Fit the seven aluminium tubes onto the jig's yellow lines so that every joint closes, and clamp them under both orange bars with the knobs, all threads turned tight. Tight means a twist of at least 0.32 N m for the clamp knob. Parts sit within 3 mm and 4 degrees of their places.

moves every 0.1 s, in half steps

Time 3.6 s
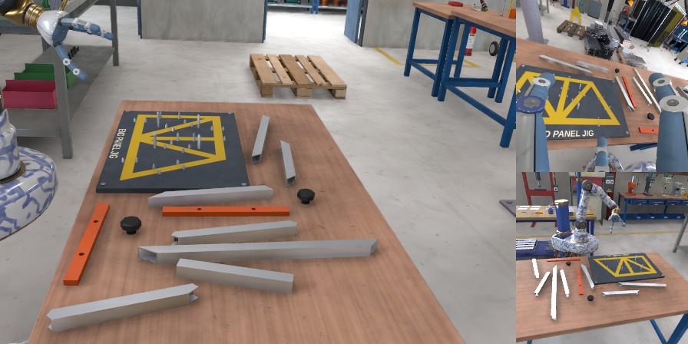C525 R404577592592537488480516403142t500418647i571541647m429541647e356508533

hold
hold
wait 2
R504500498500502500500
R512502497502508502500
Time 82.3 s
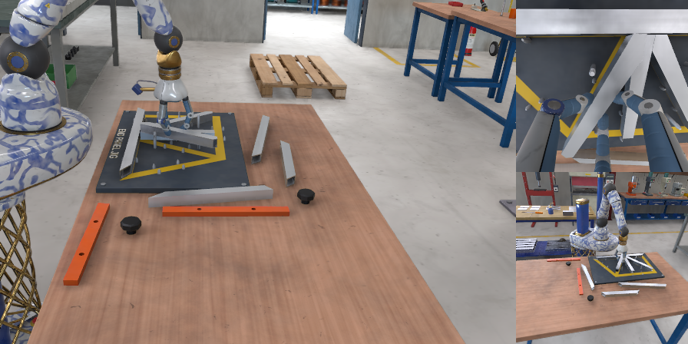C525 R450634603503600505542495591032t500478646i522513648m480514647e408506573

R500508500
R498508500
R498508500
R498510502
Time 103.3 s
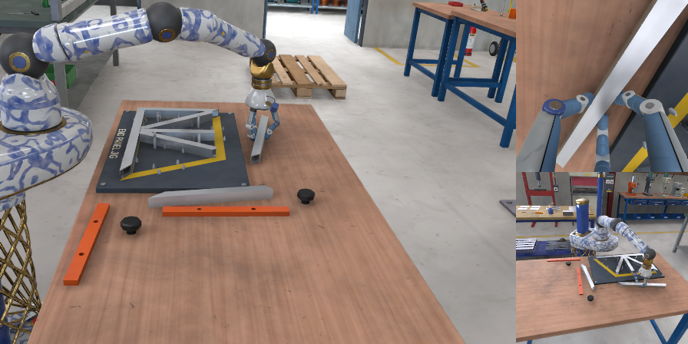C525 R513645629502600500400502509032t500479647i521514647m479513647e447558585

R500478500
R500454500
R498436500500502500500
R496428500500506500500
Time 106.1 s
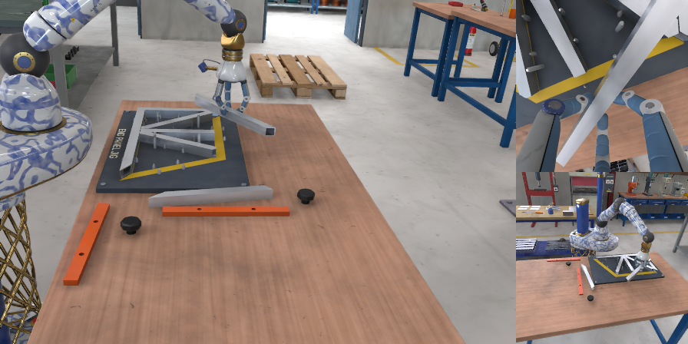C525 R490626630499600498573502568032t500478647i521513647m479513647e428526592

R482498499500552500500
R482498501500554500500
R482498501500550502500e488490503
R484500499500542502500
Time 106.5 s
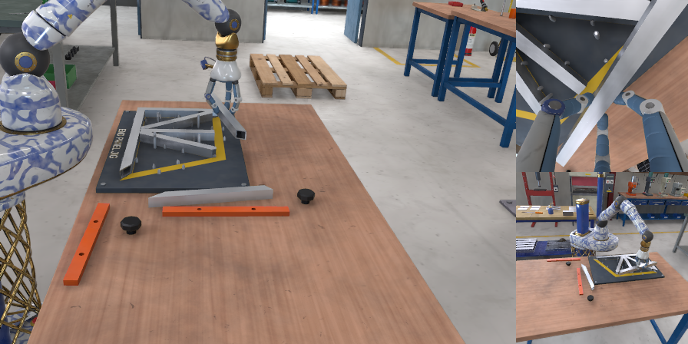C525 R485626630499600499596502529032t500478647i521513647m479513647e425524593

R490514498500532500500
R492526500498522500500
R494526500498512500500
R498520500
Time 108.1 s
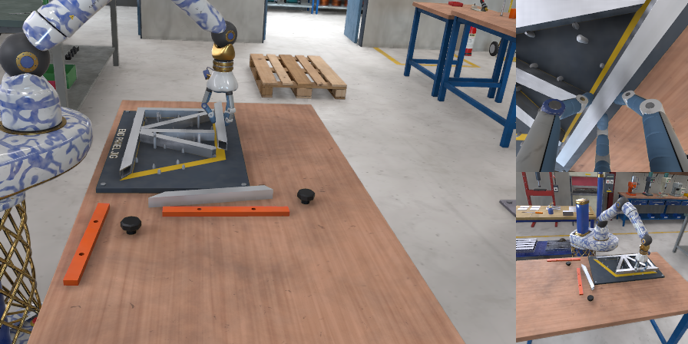C525 R483635630500600497599500510032t500478647i521513647m479513647e426526597

R498508500
R498508500
R498508502
R496508502
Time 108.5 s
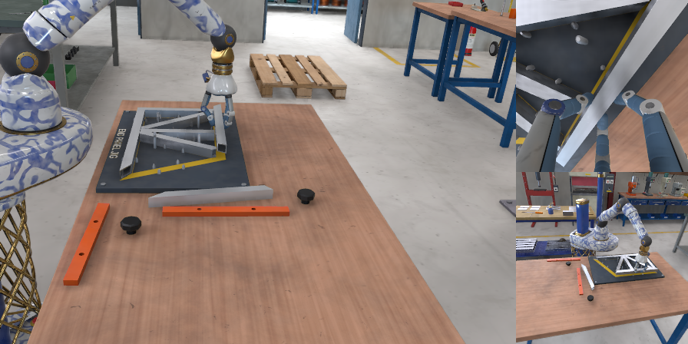C525 R483637631500600497599500510032t500478647i521513647m479513647e426527598

R496508500
R498508498
R500508500
R500510500
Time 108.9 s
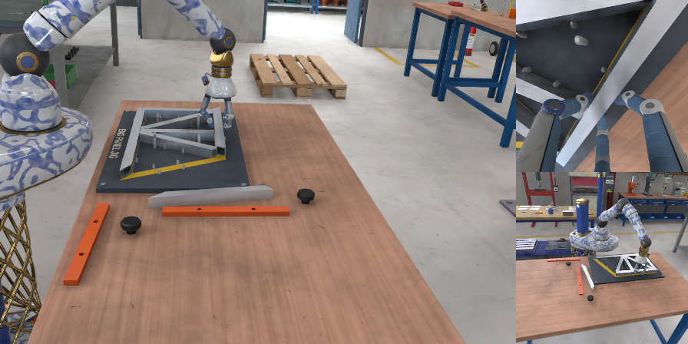C525 R482639631500600497599500510032t500478647i521513647m479513647e427528598

R500510500
R500508500
R500504500
hold
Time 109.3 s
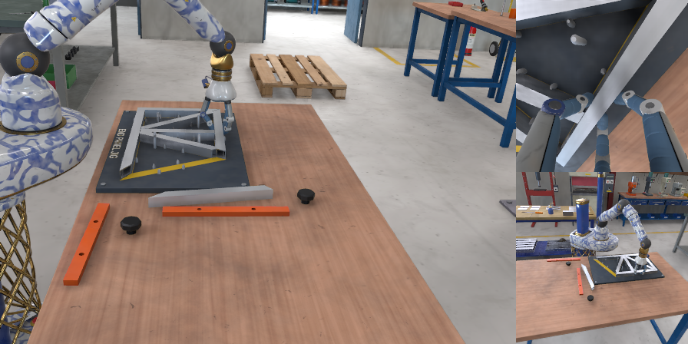C525 R482642631500600497599500510032t500478647i521513647m479513647e427529599

hold
hold
R500498500
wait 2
Rt500487499i511506500m489506500
Rt500483499i512507500m488507500
Rt500484498i512508499m488507499
R500500500t500493500m492505500
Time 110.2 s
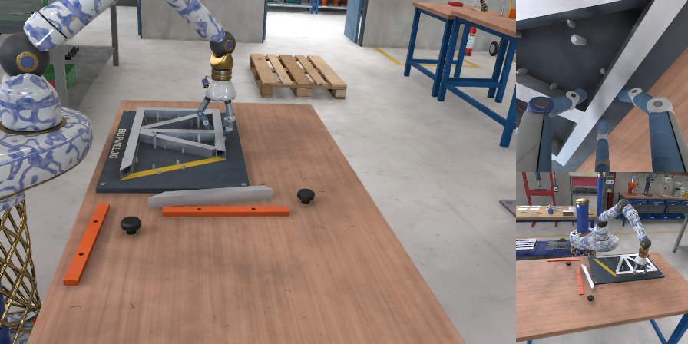C525 R482641631500600497599500510057t500463646i531519647m470519647e427529599

R500502500t500504501i501500500m498500500
Rt500507501i498498500m501498500
Rt500506501m502498500
Rt500503500
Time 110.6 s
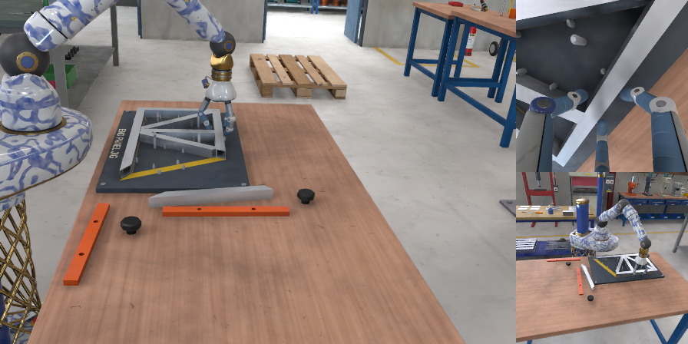C525 R482642631500600497599500510055t500468647i532519646m468519647e428529599

Ri499499500m501499500
Rt500501500
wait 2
R500478500t500494500
R500456500
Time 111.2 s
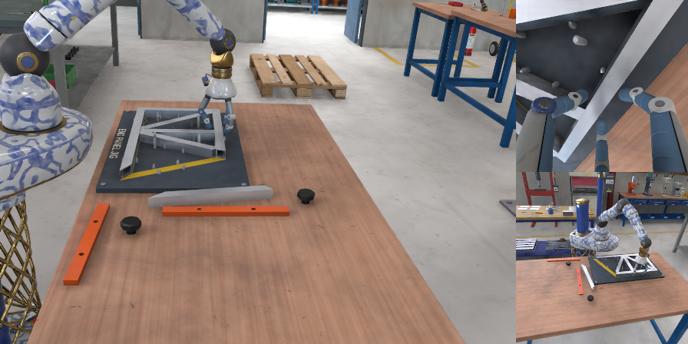C525 R482638631500600497599500510054t500467647i531518646m469518647e427528598

R496442502500496500500
R488438511500488500500
R467458529500464500500
R448482550502440502500
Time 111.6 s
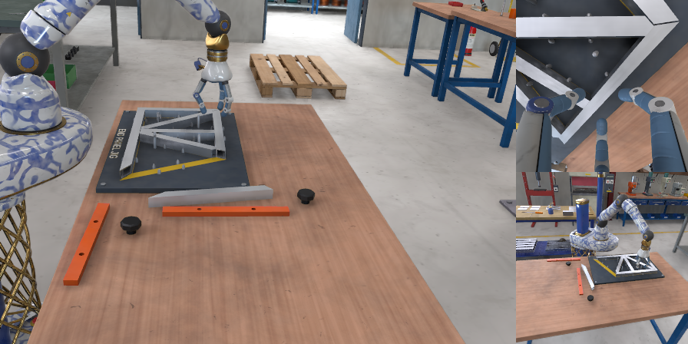C525 R477628635501600498595500530056t500464647i531518646m469518647e422522597

R439496559502430502500
R437500561500426502500
R435500561500426500500
R435500561502426500500
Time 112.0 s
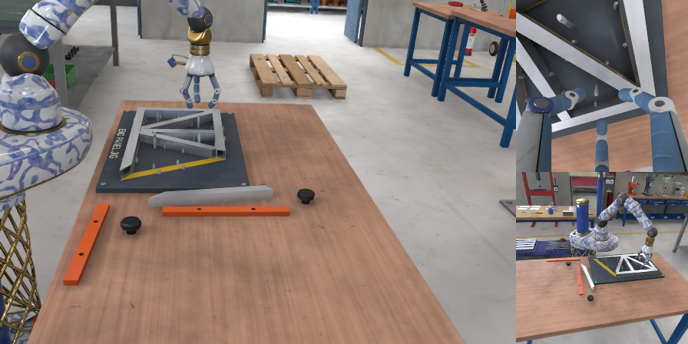C525 R465628647501600498570500572056t500464647i531518646m469518647e418520599

R435500561502426502500
R437500561500428502500e499506512
R440500555500434502500
R448500548502442502500
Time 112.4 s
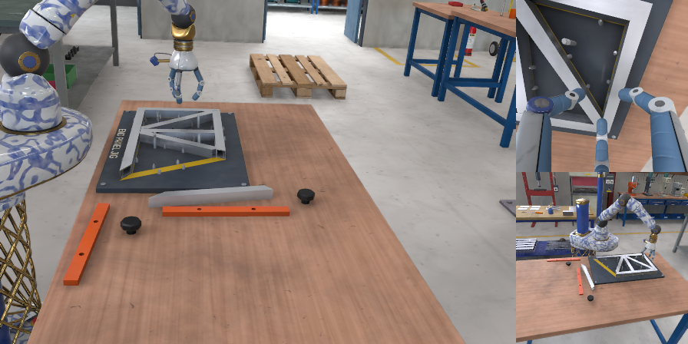C525 R450628662500600499516501599056t500464647i531518646m469518647e417521602

R460502540502452500500
R467504531502462500500
R477508521500474500500
R489510513500486500500
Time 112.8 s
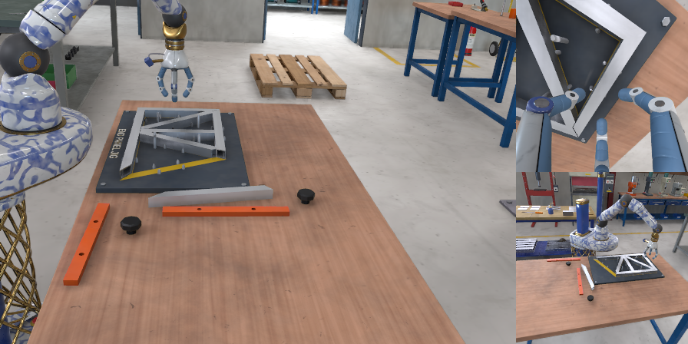C525 R444629668501600500490500600056t500464647i531518646m469518647e416522605

R496506504
hold
hold
hold
hold
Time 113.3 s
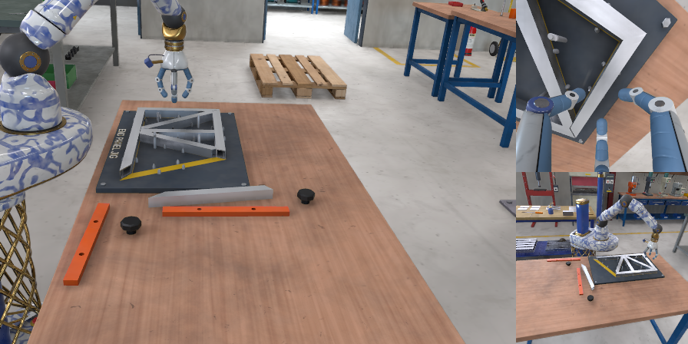C525 R444630669500600500489500599056t500464647i531518646m469518647e416523606

R502518500
R502536498
R502544498
R502538500
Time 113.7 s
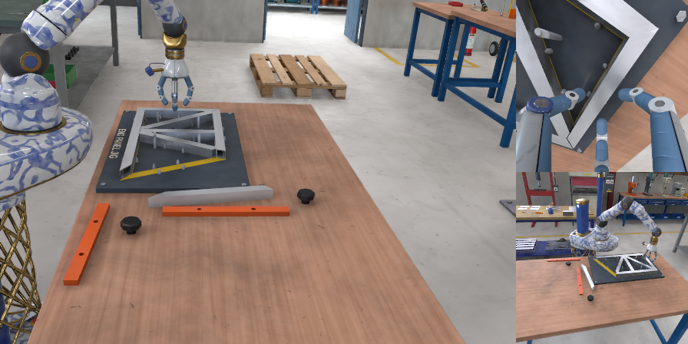C525 R444637668500600500490500599056t500464647i531518646m469518647e418526608

R500530500
R500520500
R500510500
hold
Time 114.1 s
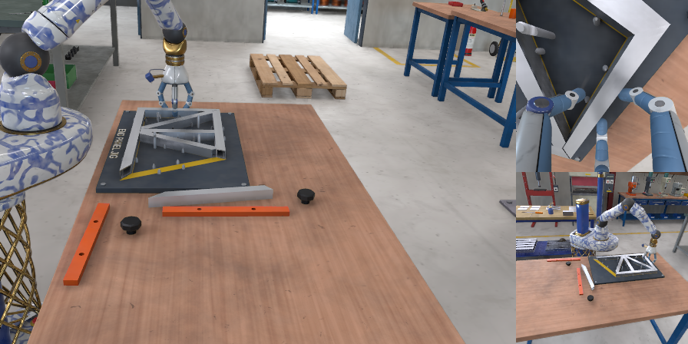C525 R444641669500600500489500599056t500464647i531518646m469518647e419528609

R500500500
hold
hold
Rt500517500i489493500m512494500
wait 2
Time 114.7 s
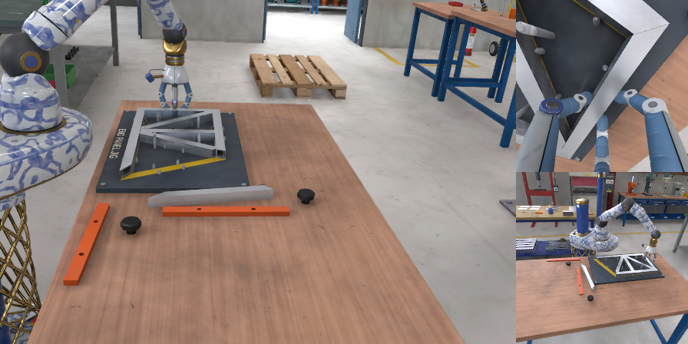C525 R444641669500600500489500599038t500476647i524514647m476514647e419528609

Rt500507499i494496500m505496499
Rt500510498i490494499m508494498
Rt500514496i487492497m510491496
Rt500517494i485490494m512489494
Rt500518492i484488492m514487493
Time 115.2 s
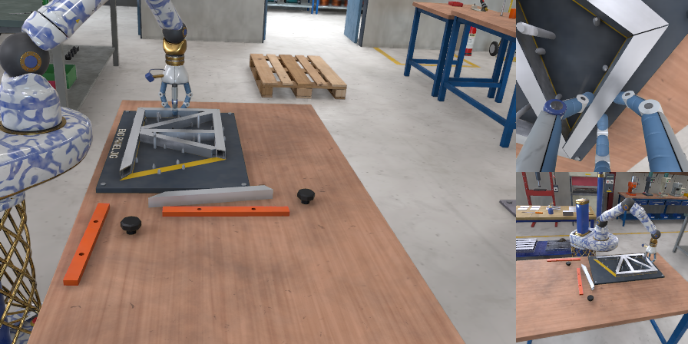C525 R444641669500600500489500599033t500478648i521514648m478514648e419528609

Rt500520490i485486492m516485491
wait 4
R498500500502500502500
hold
R498502498502498502500
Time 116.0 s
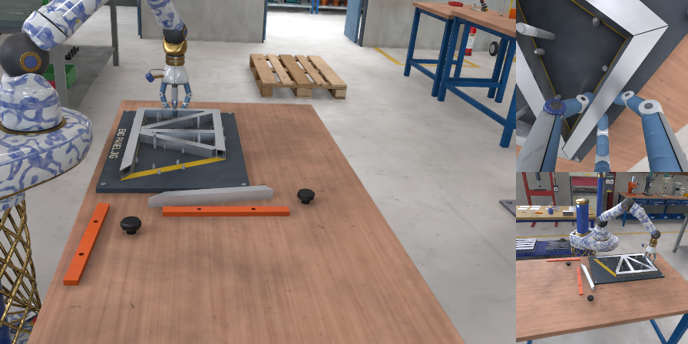C525 R444641668499600501489499599032t500479648i521514648m479514647e420528609

hold
hold
hold
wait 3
R500502500502500500500
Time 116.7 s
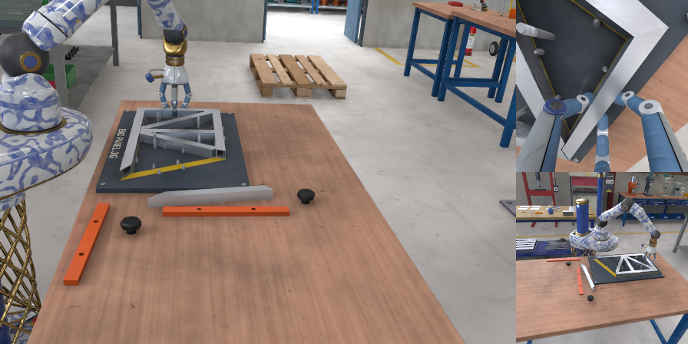C525 R444641668499600502488498599032t500479648i521514648m479514647e420528608

R502502500
R504500500502500500500
hold
hold
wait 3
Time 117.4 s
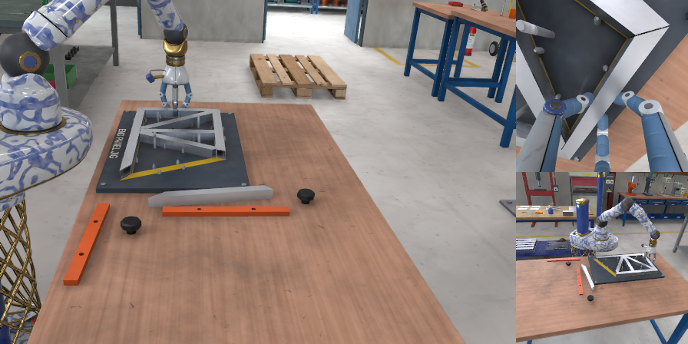C525 R444641668499600503488497599032t500479648i521514648m479514647e420528608

Rt500483499i512507500m488507500
Rt500485497m488507499
Rt500486497i512507499m488507499
Rt500494500i507504499m493504500
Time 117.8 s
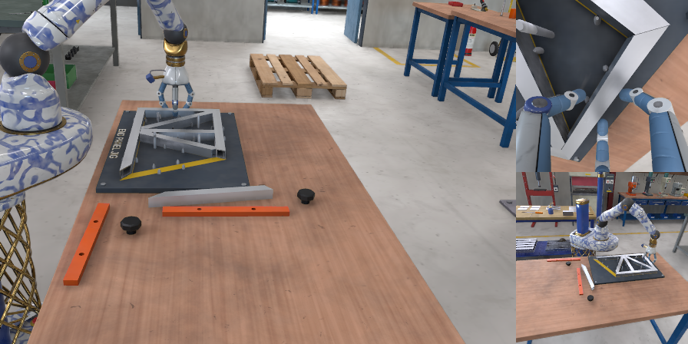C525 R444641668499600503488497599059t500464645i532520647m468520646e420528608

Rt500502501i501499499m499500500
Rt500506502i499498500m502498500
Ri498497500
Rm502498500
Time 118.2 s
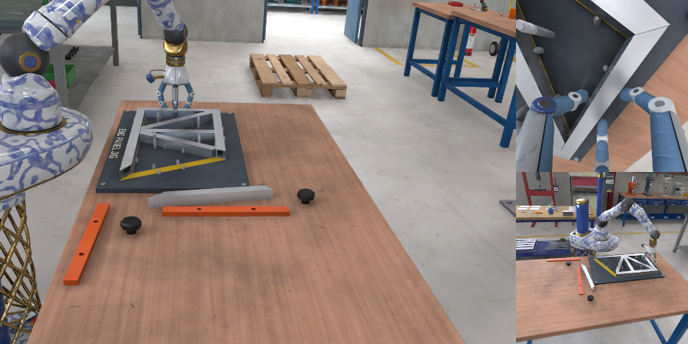C525 R444641668499600503488497599053t500469647i531518647m468519647e420528608

hold
Rt500501500
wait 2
R500480500t500494500
R500458498
R502442492
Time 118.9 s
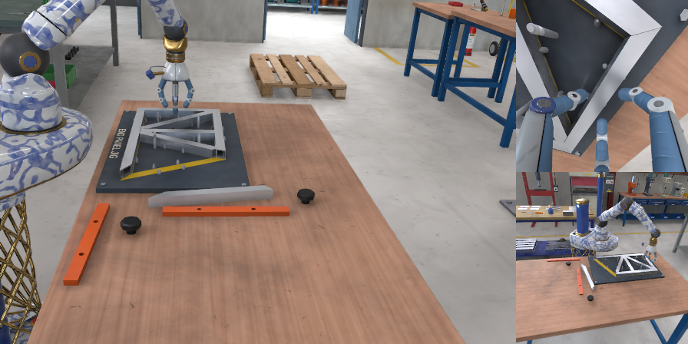C525 R444638668499600503488497599054t500467647i531518647m469518647e419525606

R505438482
R512458451500498500500
R519484421
R524496403500498500500
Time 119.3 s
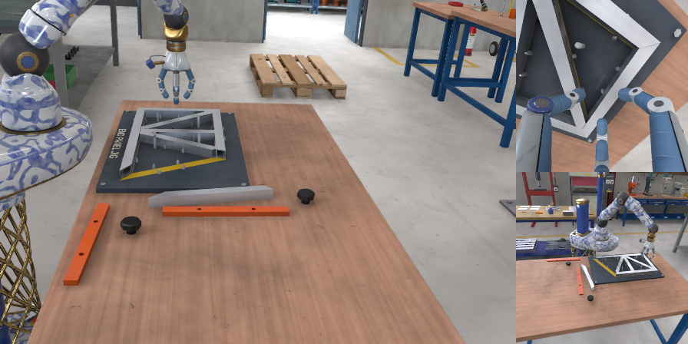C525 R447628658499600504488496599056t500464647i531518647m469518647e416518597

R526500399498496500500
R526500399
R526500401498498498500
R524500399498496498500
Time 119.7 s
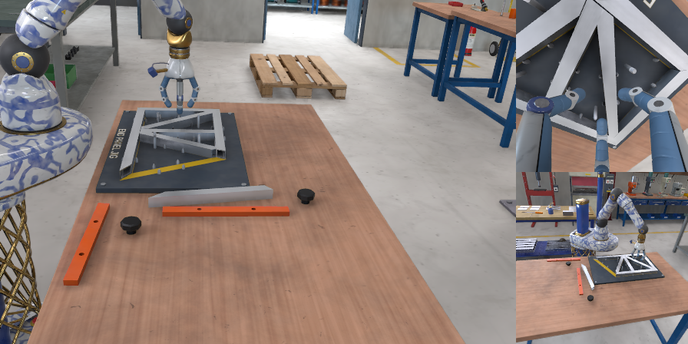C525 R451628638500600503486497599056t500464647i531518647m469518647e415512584

R524500399
R526500399498498500500
R526500401498496500500
R524500401e496492448
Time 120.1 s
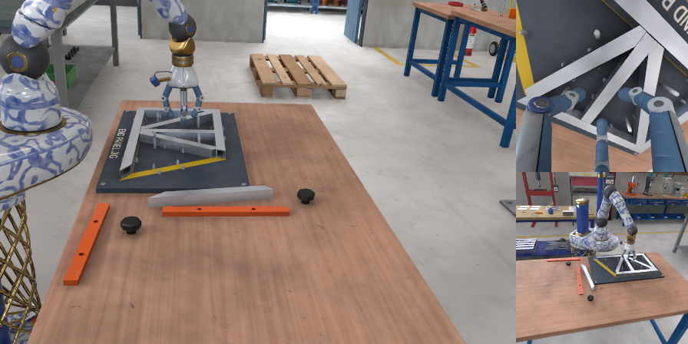C525 R456628615500600503483497599056t500464647i531518647m469518647e413509573

R526498399498498500500e494494448
R526500399498498500500
R526500399498496500500
R524500399
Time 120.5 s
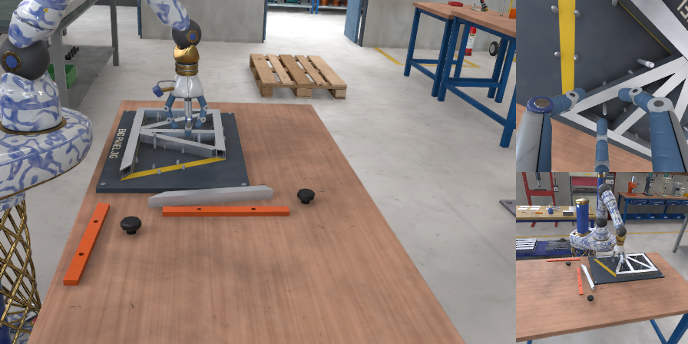C525 R462628590500600502480498598056t500464647i531518647m469518647e411508562

R524500399498498498500
R526500399498498498500
R526500401498496500500
R526500401
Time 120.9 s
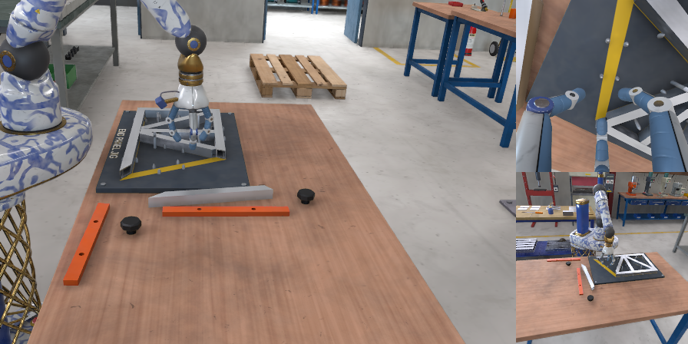C525 R467628570500600502478498598056t500464647i531518647m469518647e411509552

R526500399498498500500
R524500399498498500500
R524502403498496500500
R522506413
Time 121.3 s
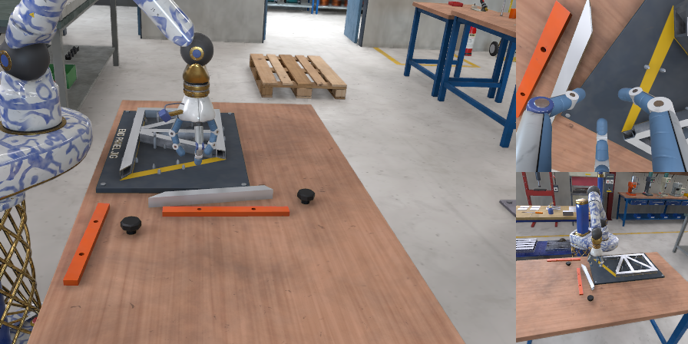C525 R472628547499600501476498597056t500464647i531518647m469518647e411512542

R519510423498498498500
R513520441
R510526460
R507524478498500500500
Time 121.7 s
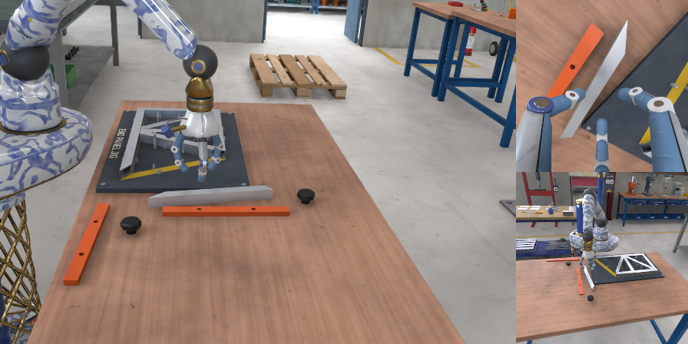C525 R476633531500600501475499597056t500464647i531518647m469518647e414517536

R502518492
R500510500
hold
hold
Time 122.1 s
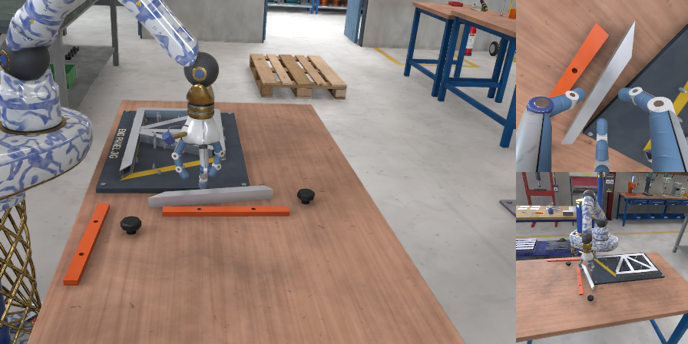C525 R476635530500600500475500597056t500464647i531518647m469518647e415518535

hold
hold
R494516498
R488532499
R490536500
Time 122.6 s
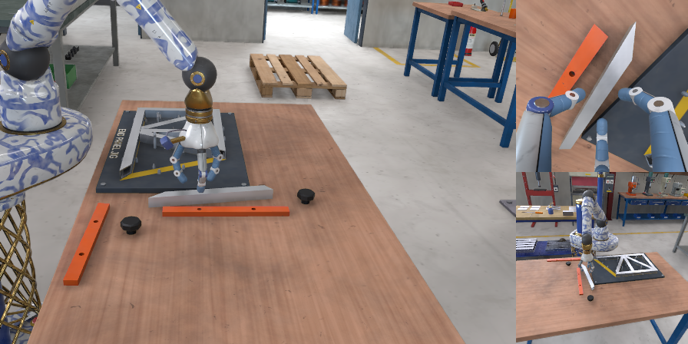C525 R475638530500600500475500597056t500464647i531518647m469518647e416519534

R494536500
R498528500
R500518500
R500510500
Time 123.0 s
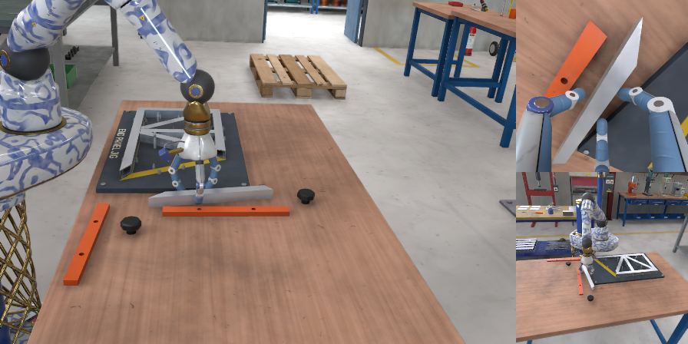C525 R474645530500600500475500597056t500464647i531518647m469518647e419522533

R500502500
hold
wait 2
Rt500517500i489494500m511494500
hold
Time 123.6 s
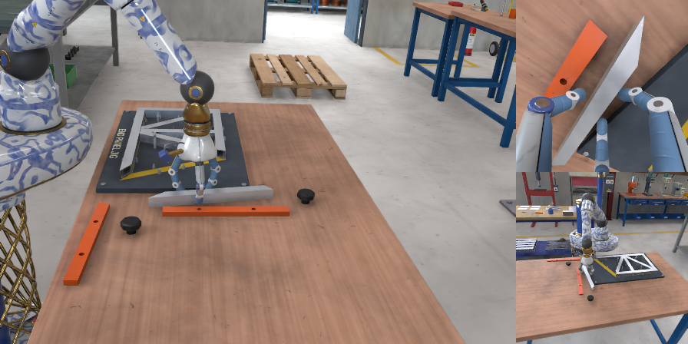C525 R474645530500600500475500597050t500468647i529517647m471517647e419522533

Rm509495500
Rt500507499i494496499m506496500
Rt500510497i491493497m508494498
Rt500514496i488491496m511491497
Rt500516494i486488494m513489495
Rt500518492i484486492m514488493
Rt500520490i484485491m514487492
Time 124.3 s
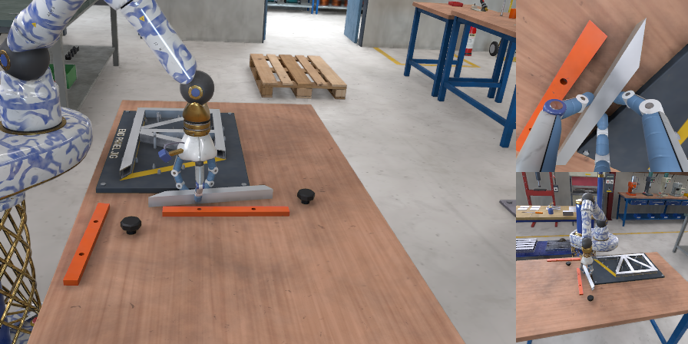C525 R474645530500600500475500597032t500478648i521514648m479513648e419522533

Rt500522488i484484491m513486492
R500500500500498500500
hold
hold
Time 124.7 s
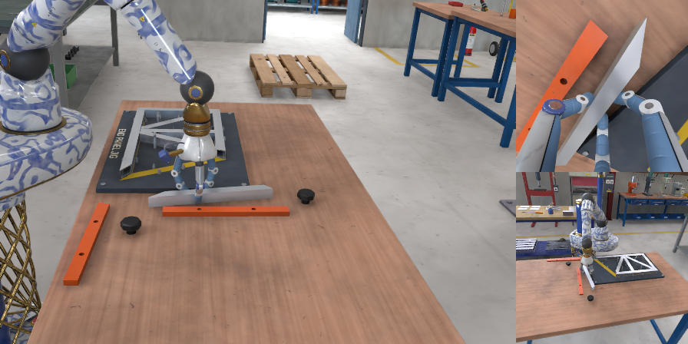C525 R474645530500600500474500597032t500479647i521514648m479513648e419522533

R500480500
R500458500
R498442502500498500500e468472501
R494434506
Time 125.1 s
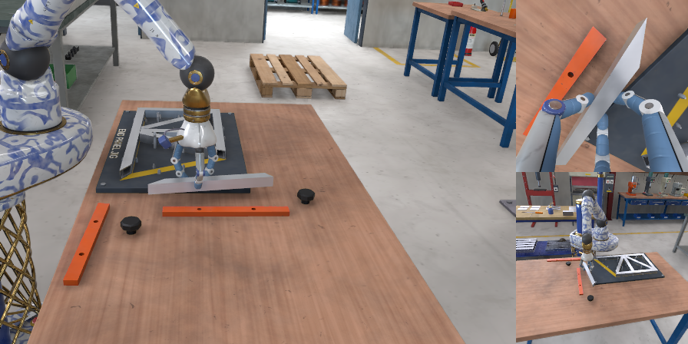C525 R474635530500600500473500596032t500479647i521514648m479514648e415518534

R481440521500494500500
R466450540500488500500
R451470560500484500500
R439490573500480500500
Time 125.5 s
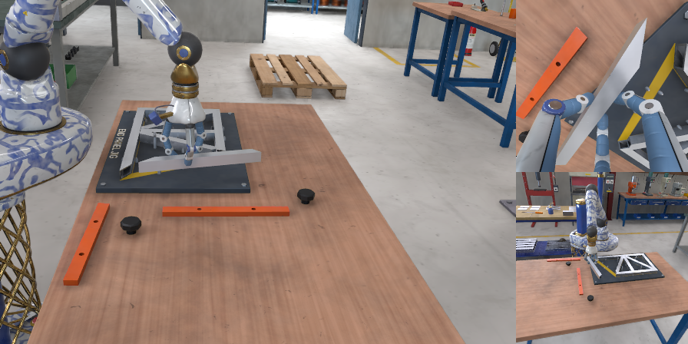C525 R465627541501600500464501593032t500479647i521514648m479513648e406509540

R435498577500478502500
R435500577502478502500
R441502571502480500500
R449504558500484500500
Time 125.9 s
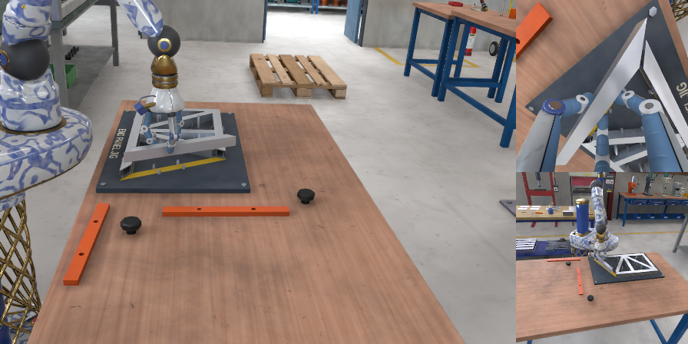C525 R453627555501600500451501587032t500479647i521514648m479513648e399503549

R464516544500488502500
R479528527502492502500
R491528512
R496520504
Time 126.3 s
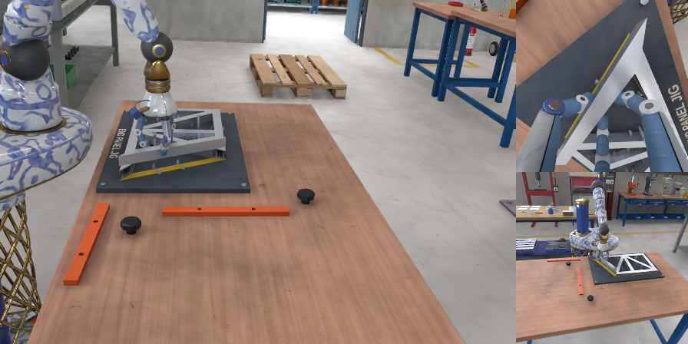C525 R447632562500600500445500584032t500479647i521514648m479514648e400503551

R498510502
hold
hold
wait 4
R502500500502500500500
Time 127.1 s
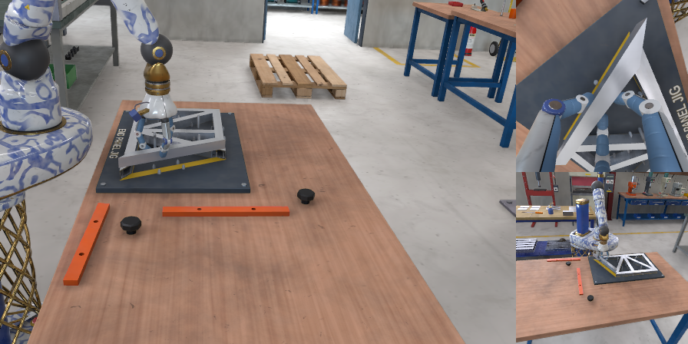C525 R447633562500600500445500584032t500479647i521514648m479514648e401504551

R504506500504500502500
R504510500504500502500
R502510500
R500510500
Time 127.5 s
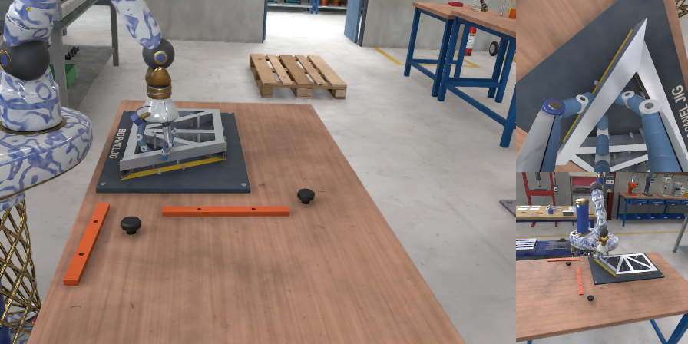C525 R448635562499600503445497584032t500479647i521514648m479514648e403505549

R498510502
R498510502
R500508502
R500508504
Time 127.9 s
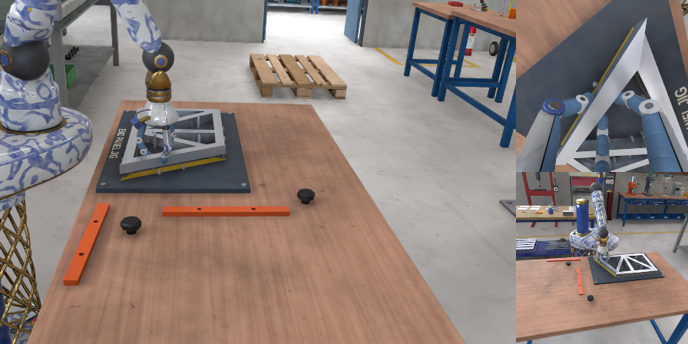C525 R448637563499600503445497584032t500479647i521514648m479514648e405506549

R498510502
R498510500
R500510500
R500510500
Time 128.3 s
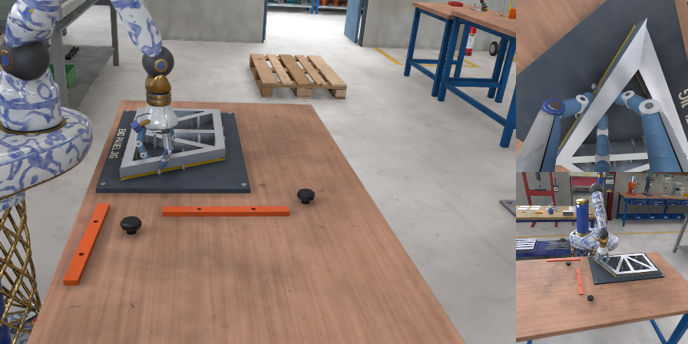C525 R448640563499600503445497584032t500479647i521514648m479513648e407508549

R500510500
R500508500
R500506500
hold
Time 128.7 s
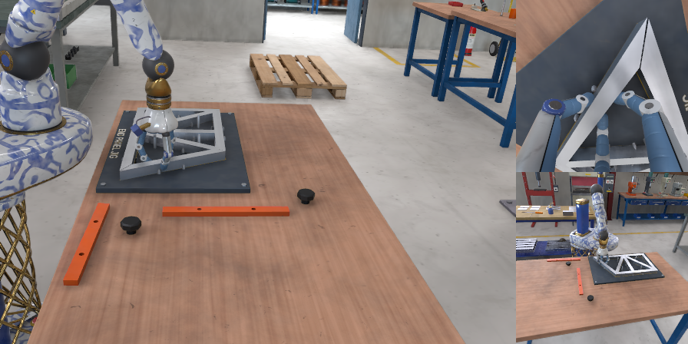C525 R448642563499600503445497584032t500479647i521514648m479514648e409509549

hold
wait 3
Rt500485499i512507500m488507500
Rt500484498i512507499m488507499
Rt500484498i512507499m488507499
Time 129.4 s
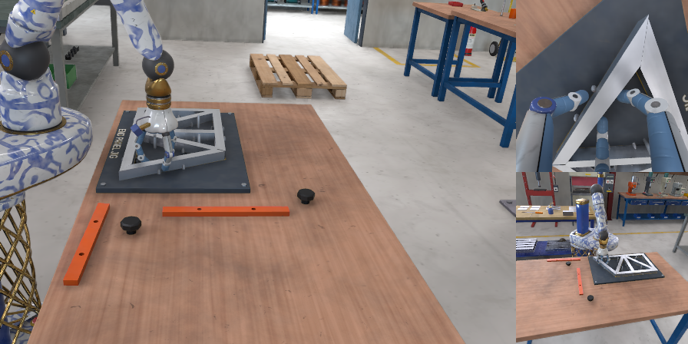C525 R447642563499600502445497584053t500466646i530518647m470518647e409509549

Rt500494500i508505499
Rt500503501i501500500m499500500
Rt500507501i498498500m502498500
Rt500506501i497497500
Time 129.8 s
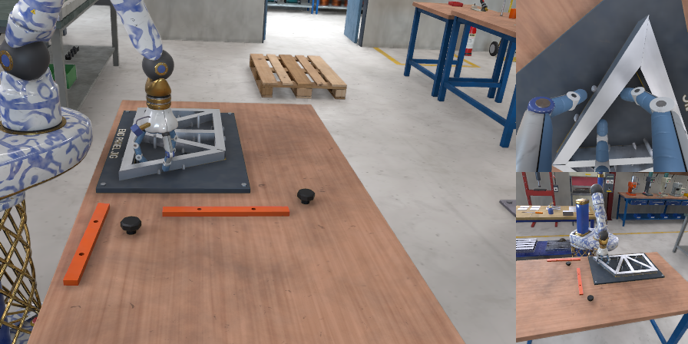C525 R448642563499600503445497584058t500466646i533520647m467520647e409509549

hold
Rm501499500
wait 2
R500480500t500495500
R500458500
